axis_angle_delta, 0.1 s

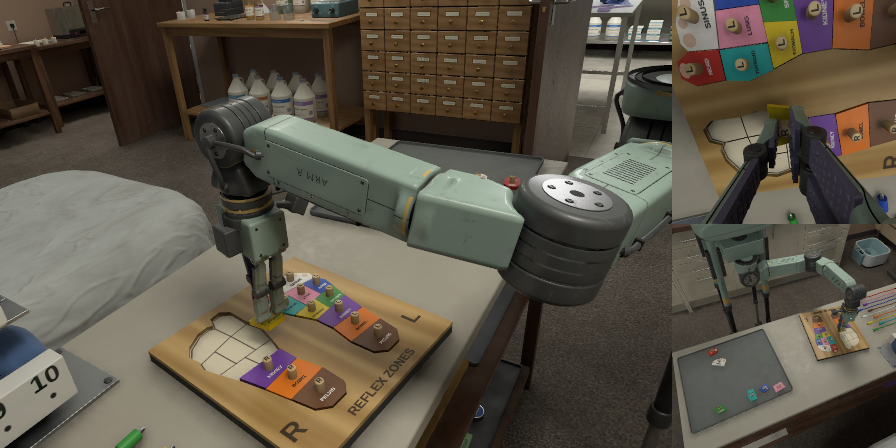R 685 335 84, 0 -1 -100, -93 38 0, 10. Base. Camera 313 778 503, 43 -77 -47, -89 -46 -7

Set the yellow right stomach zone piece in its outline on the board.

position: -0.4 2.2 -0.7; rotation: 0.22 -0.11 -0.97 2.1; gripper: 0.0
base: 0.0 0.0 0.0
